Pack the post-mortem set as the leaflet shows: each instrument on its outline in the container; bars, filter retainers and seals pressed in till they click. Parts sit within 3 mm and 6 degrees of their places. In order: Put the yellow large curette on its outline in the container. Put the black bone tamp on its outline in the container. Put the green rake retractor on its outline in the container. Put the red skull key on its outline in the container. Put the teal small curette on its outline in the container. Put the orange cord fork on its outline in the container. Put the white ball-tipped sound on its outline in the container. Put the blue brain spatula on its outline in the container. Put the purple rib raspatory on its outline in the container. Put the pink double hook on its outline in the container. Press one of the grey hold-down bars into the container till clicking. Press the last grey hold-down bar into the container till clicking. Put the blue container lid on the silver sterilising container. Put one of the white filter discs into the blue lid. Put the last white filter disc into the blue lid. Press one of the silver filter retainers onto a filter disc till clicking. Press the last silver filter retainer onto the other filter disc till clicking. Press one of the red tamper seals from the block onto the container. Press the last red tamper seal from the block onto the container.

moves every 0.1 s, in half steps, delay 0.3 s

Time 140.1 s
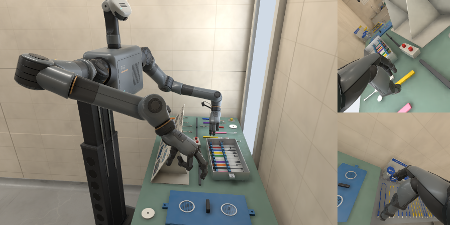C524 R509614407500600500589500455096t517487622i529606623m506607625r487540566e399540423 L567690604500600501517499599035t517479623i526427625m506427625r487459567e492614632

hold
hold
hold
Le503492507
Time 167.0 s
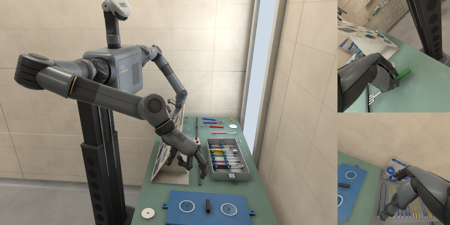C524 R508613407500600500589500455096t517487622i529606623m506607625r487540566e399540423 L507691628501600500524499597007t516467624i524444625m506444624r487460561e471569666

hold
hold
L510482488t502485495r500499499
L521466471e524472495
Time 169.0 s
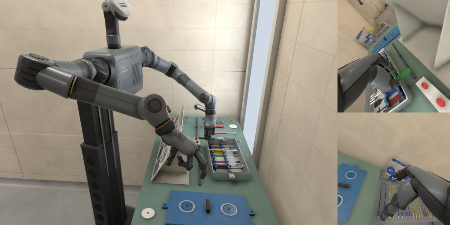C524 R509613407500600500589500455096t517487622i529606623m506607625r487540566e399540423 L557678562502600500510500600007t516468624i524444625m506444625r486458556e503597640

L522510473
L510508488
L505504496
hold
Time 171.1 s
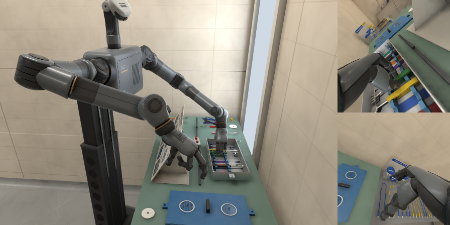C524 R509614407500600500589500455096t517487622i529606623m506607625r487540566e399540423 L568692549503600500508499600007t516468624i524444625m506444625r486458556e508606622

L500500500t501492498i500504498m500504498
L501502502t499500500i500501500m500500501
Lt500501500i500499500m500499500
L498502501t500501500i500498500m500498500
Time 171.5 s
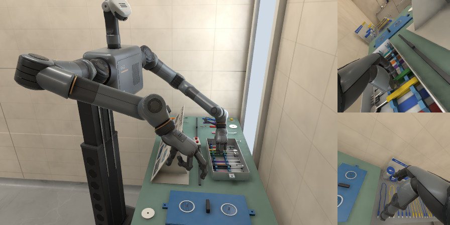C524 R509614407500600500589500455096t517487622i529606623m506607625r487540566e399540423 L568692549503600500508499600007t517468624i524444625m506445625r486458556e508606622

L498498501t500501500i500498500m500498500
L498492501t500502500i500497500m500497500
L500480500t500505500i501493500m500493500r500501504
L500468500t500503500r500502506
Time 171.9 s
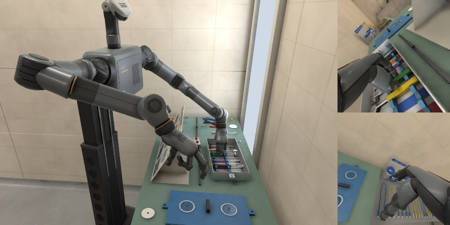C524 R509614407500600500589500455096t517487622i529606623m506607625r487540566e399540423 L568692549503600500508499600011t516470624i525442625m506442625r486458556e508606622

L500454500t500500499i500496500r500502507e507476523
L500448500t500498500r500501506
L500454500r500500504
L500468500
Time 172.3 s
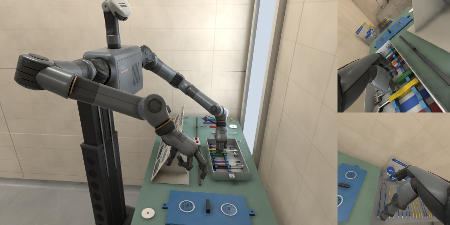C524 R509614407500600500589500455096t517487622i529606623m506607625r487540566e399540423 L568686549504600500508499600021t516473624i525435625m506436625r487460562e509603626

L500482500r500500501
Lr500500501
hold
hold
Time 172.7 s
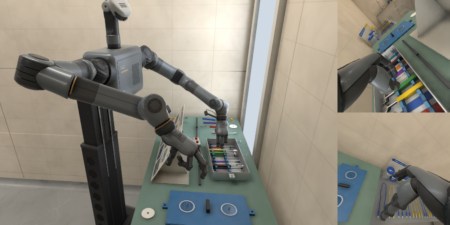C524 R509614407500600500589500455096t517487622i529606623m506607625r487540566e399540423 L568678549504600500508499600020t516472624i525435625m506435625r487460566e509600629

L505502524500492500500t500504500i500496500m500495500
L509502552500484500500t500508500i501492500m500492500
L515502580500476500500
L518504598498468501500
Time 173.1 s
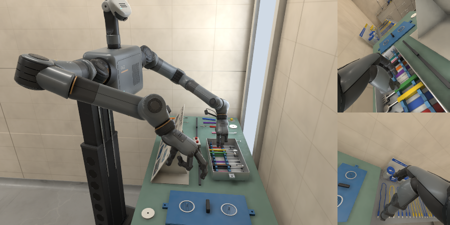C524 R509614407500600500589500455096t517487622i529606623m506607625r487540566e399540423 L569678552503600501504499600024t516473624i525433625m506433625r487460567e509600630

L521504606498454501500
L520504604500444500500
L520502597500442500500
L519504589500442500500
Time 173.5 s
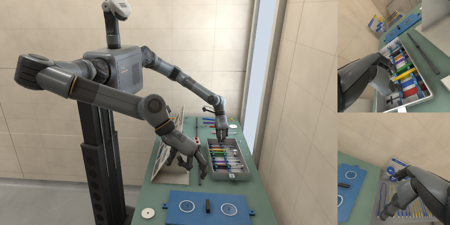C524 R509613407500600500589500455096t517487622i529606623m506607625r487540566e399540423 L573679573503600501475500597035t516479624i526427625m506427625r487460567e502596641

L518504581500444500500
L513504574498446501500
L514502572498448501500
L514504572501446502500
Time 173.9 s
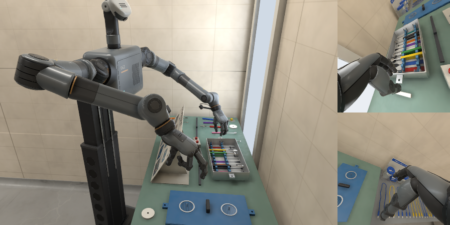C524 R509614407500600500589500455096t517487622i529606623m506607625r487540566e399540423 L576679590502600502441500581035t516479624i526427625m506427625r487460567e493592650

L514504572501442502500
L515504573500440500500
L516506575500438500500
L516506575500436500500
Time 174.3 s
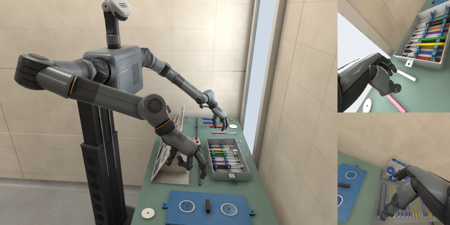C524 R509613407500600500589500455096t517487622i529606623m506607625r487540566e399540423 L579680606501600502414500551035t516479624i526427625m506427625r487460567e484596653

L516506575500434500500
L516508575500432500500
L515508573500432500500e492538469
L514508572500434500500e505530468
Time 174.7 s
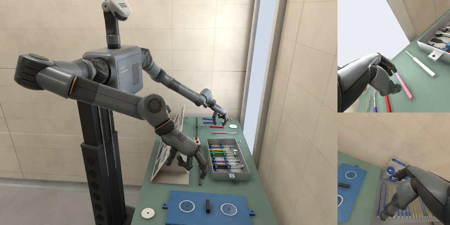C524 R509613407500600500589500455096t517487622i529606623m506607625r487540566e399540423 L583681625500600501400500499035t516479624i526427625m506427625r487460567e476606650

L514506570500434500500
L512508566501432502500
L511512564501432502500
L509512558501434502500
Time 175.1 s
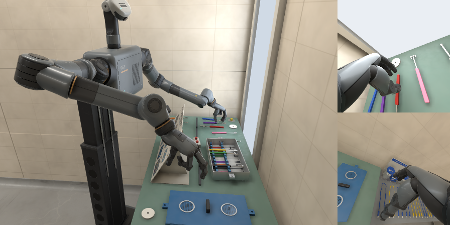C524 R509613407500600500589500455096t517487622i529606623m506607625r487540566e399540423 L585682639500600501410500456035t516479624i526427625m506427625r487460567e476613643

L504516545500434500500
L500518528500434500500
L494520500501438502500e544508453
L488522473501446502500
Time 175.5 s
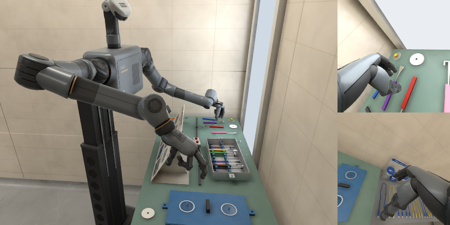C524 R509614407500600500589500455096t517487622i529606623m506607625r487540566e399540423 L586685652499600500448500415035t516479624i526427625m506427625r487460567e483618634

L484522457503466501500
L484518453500484500500
L488514464
L494510479
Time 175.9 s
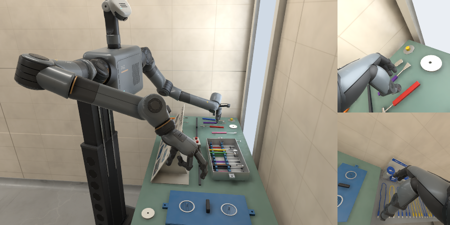C524 R509614407500600500589500455096t517487622i529606623m506607625r487540566e399540423 L583690647499600501478501402035t516479624i526427625m506427625r487460567e490620624

L496508491
L500504496
hold
L499500498
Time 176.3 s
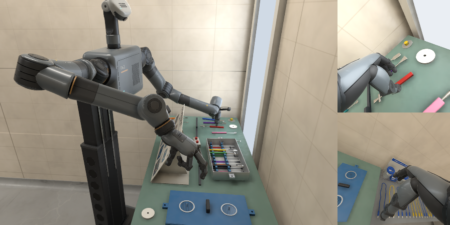C524 R508613407500600500589500455096t517487622i529606623m506607625r487540566e399540423 L582692643499600501479500402035t516479624i526427625m506427625r487460567e489622622

hold
hold
L496502500501500502500t500495500i500503500m500504500
L492506501501502502500t500493500i499506500m500506500
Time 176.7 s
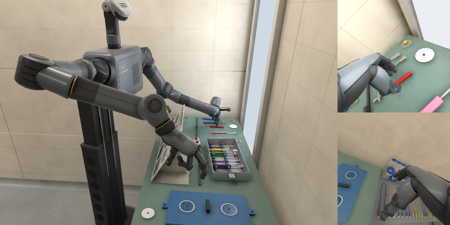C524 R509614407500600500589500455096t517487622i529606623m506607625r487540566e399540423 L582692642499600500479500402035t516479624i526427625m506427625r487460567e489622622

L494512500m500506500
L498516501t501496499i500502499m500502499
L500518500t501491498i500504499m500505498r500500498
L500516500t501500500i500501500m500501500r500501500
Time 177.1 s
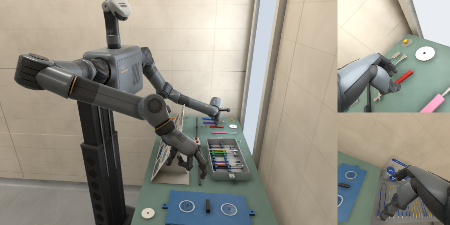C524 R509614407500600500589500455096t517487622i529606623m506607625r487540566e399540423 L581693643498600501478500402025t516473624i525432625m506433625r487460567e488622622

L500512500t500502500r500500501
Lr500500501
hold
hold
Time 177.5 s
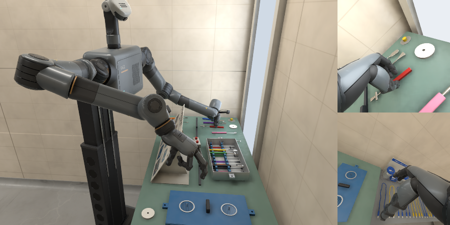C524 R509614407500600500589500455096t517487622i529606623m506607625r487540566e399540423 L581697643498600501478500402020t517471623i525434625m506435625r487460567e489622621

L500502500t500496501i500505500m500506500
L500504500
L500504500t500496500i500505500m500506500
Lt500494500i500505500m500505500
Lt500494500i500505500
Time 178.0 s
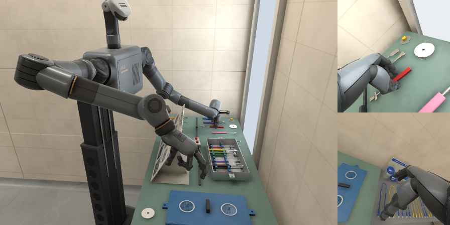C524 R509614407500600500589500455096t517487622i529606623m506607625r487540566e399540423 L581697643498600501478500402016t517470624i525437625m506439625r487460567e489622620

Lt500496500i500502500m500501500
L498502501t501493498i500502499m500504498r500500499
L498500501t501487495i500505498m500507496r500500497
L500496500t501487495i500506497
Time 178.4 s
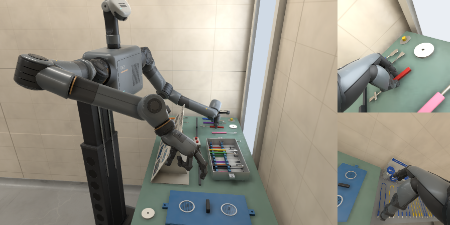C524 R508614407500600500589500455096t517487622i529606623m506607625r487540566e399540423 L581697642498600501478500402009t517467625i525441625m506442625r487460567e489622620

L500488500t501486494i499507497m500508496r500500497
L500478500t502484494i499508497m500508496r500500497
L500470500r500500497
L501472502r500500497
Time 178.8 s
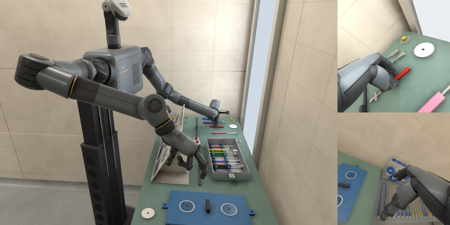C524 R509614407500600500589500455096t517487622i529606623m506607625r487540566e399540423 L581696642498600501478500402007t517466623i525441624m506443625r487460564e489622621

L499480503r500500497
L500488500
L500494500r500499498
hold
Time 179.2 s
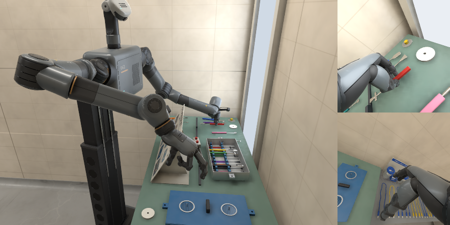C524 R509614407500600500589500455096t517487622i529606623m506607625r487540566e399540423 L581690643498600501478500402007t517466623i525441624m506443624r487460559e487622623

hold
L497480493500506500500m500509496r500499499
L496462484500514500500
L490460474498534501500e464496535
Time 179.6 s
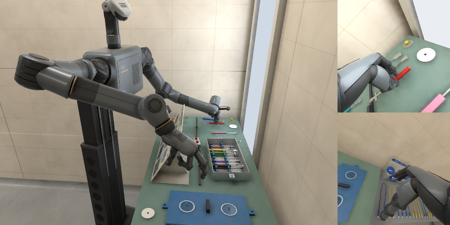C524 R509614407500600500589500455096t517487622i529606623m506607625r487540566e399540423 L581690643498600501478500402007t517466623i525441624m506443624r487459558e487622623

L488466464494552502500e453492546
L486474458494562502500e454490547
L489482455494568502500
L489486455495570504500
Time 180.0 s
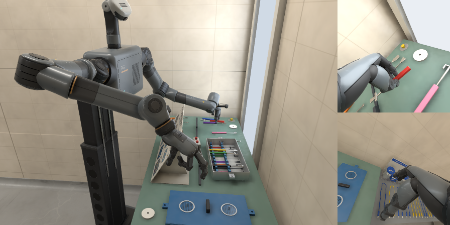C524 R509614407500600500589500455096t517487622i529606623m506607625r487540566e399540423 L579682637498600500456499410007t517466623i525441624m506443624r487458557e480621630

L492488456495568504500
L492492456495568504500
L492494456496568506500
L493494458496568506500
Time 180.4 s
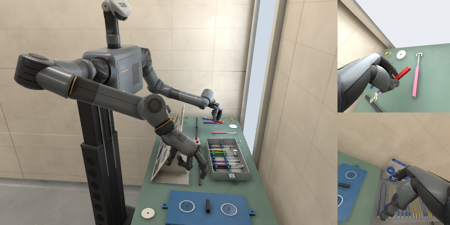C524 R509614407500600500589500455096t517487622i529606623m506607625r487540566e399540423 L577679626494600498414494449007t517466623i525441624m506443624r487458557e472618639

L493496458496568506500e514458537
L494498457498566505500e524456534
L494498455500566504500
L494498455500566506500
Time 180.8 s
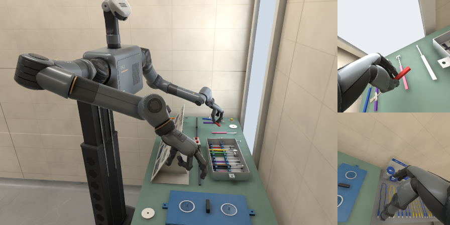C524 R509613407500600500589500455096t517487622i529606623m506607625r487540566e399540423 L575678618489599500401489492007t517466623i525441624m506443624r487458557e473610647

L494498455500566506500
L496498455500566504500
L496500456501564504500
L496500455502564506500
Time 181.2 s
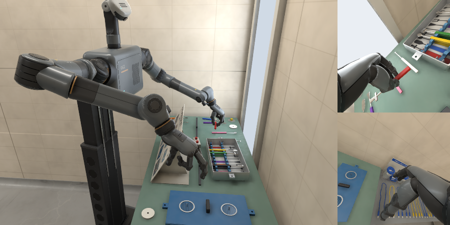C524 R509614407500600500589500455096t517487622i529606623m506607625r487540566e399540423 L574678608486599507410485540007t517466623i525441624m506443624r487458557e480602651

L494500451502564506500
L494500451503564503500
L493502447505566502500
L491502443505566502500
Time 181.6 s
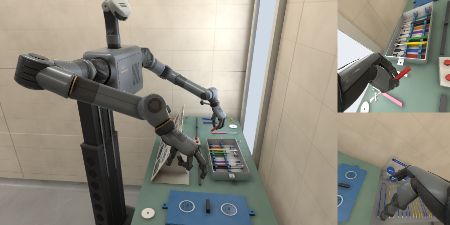C524 R509613407500600500589500455096t517487622i529606623m506607625r487540566e399540423 L573678598488598515440481578007t517466623i525441624m506443624r487458557e490598649

L490504440505566502500
L490504440504562500500
L490506440504554500500
L491508443504538499500
